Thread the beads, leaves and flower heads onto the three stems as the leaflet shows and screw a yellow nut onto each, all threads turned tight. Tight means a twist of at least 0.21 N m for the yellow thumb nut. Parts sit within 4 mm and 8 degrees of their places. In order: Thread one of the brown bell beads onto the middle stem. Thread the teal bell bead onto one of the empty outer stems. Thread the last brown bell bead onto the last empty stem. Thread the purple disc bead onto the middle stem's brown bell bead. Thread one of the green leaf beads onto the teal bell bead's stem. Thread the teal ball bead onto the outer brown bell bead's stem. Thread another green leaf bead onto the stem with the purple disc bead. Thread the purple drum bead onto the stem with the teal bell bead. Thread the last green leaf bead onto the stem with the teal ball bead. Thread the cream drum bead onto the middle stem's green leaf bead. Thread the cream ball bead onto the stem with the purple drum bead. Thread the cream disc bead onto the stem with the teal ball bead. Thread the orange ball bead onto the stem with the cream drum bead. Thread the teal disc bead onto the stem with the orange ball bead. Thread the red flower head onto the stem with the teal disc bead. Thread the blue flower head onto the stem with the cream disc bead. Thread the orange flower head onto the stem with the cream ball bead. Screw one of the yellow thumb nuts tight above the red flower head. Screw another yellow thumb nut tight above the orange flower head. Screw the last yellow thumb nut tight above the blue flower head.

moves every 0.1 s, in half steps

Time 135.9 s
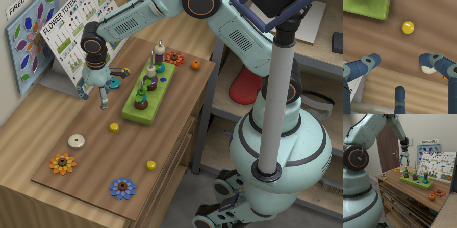C548 R460811539501600501443501418065t500459647i535520647m465520647e533702534

R432566416
R436564421
R448552439
R464536457
R481520479
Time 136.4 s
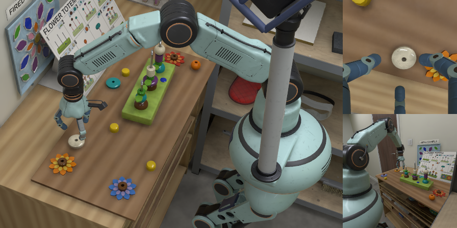C548 R446825521501600501443501418065t500459647i535520647m465520647e520719525

hold
hold
hold
R500518500
R500538500
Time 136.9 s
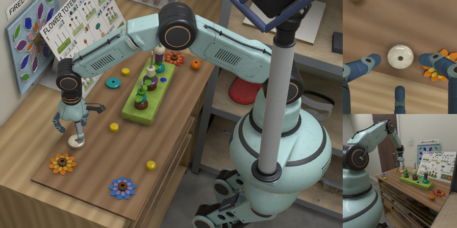C548 R445828520500600500443500418065t500459647i535520647m465520647e519721525

R500550500
R500550500
R500538500
R500522500
R500510500
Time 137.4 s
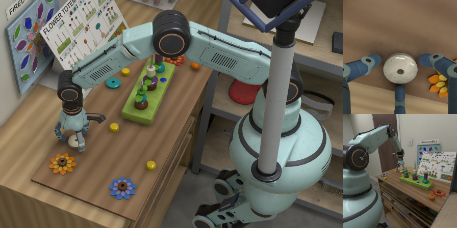C548 R445839520500600500443500418065t500459647i535520647m465520647e516727525

hold
hold
hold
Rt500512500i490494500m510494500
hold
Rt500513500i489494500m511494500
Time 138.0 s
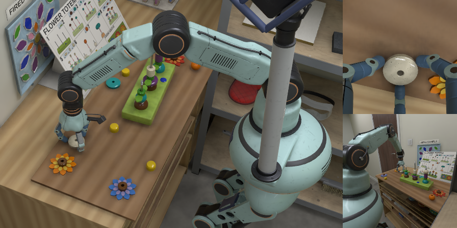C548 R445839520500600500443500418051t500467647i530517647m471516647e516727525

Rt500502499i498499499m501500499
Rt500505498i494496498m505497498
Rt500509497i489493496m510494496
Rt500511496i486491495m513492495
hold
R503486503
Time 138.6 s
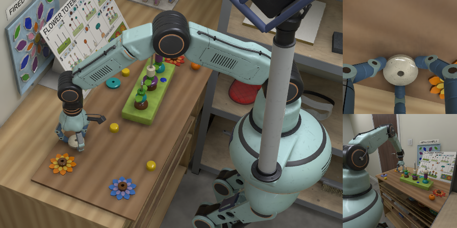C548 R445839520500600500443500418048t500469647i529517647m472516646e516727525

R508460506m512493496
R524432516
R545408530
R561398542
R569396548
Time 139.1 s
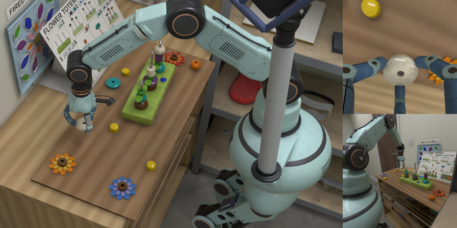C548 R453820526499600500443500418048t500469646i529517647m472516646e526710528

R577402552
R582410556
R590424562499500498500
R595442565
R600462567
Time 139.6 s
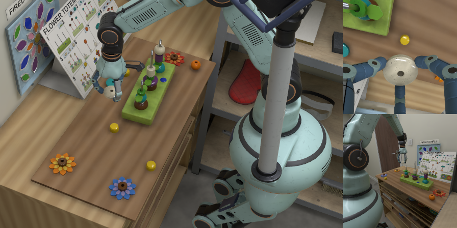C548 R474799540499600500443499418048t500469646i529517647m472516646e549688535

R603482571
R590494562
R569498546
R542500529
hold
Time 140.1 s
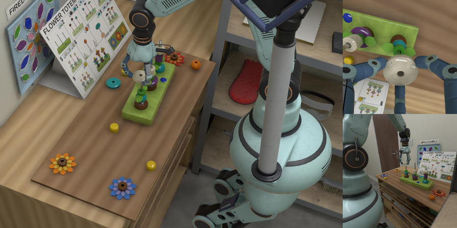C548 R496796556499600500443499418048t500469646i529517647m472516646e564680539

R503500503
hold
hold
R500506500
R502514499
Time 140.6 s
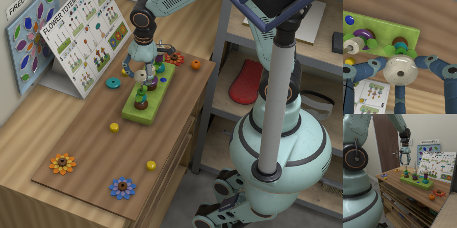C548 R498797557500600500443500418048t500469646i529517647m472516646e564681539

R502520499
R501524502
R501544502
R500562500
R499552498
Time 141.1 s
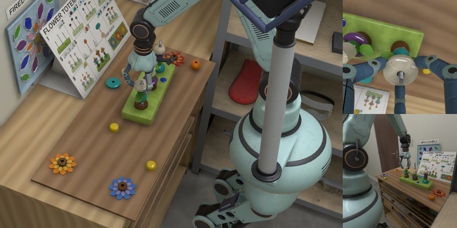C548 R498808557500600500443500418048t500469646i529517647m472516646e558684540

R500526500
R502510499
hold
hold
hold
R500498500t500505499i493495498m506497498
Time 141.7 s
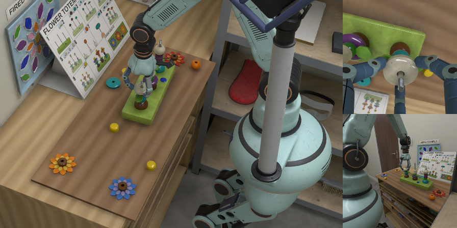C548 R498810557500600500443500418048t500469646i529517647m472516646e555685541

R500496500t500499500i499500500m501500500
Rt500498500i502501500m498501500
R500494500t500496500i504502500m496502500
R500480500t500493500i506503500m494504500
R500460500m495503500
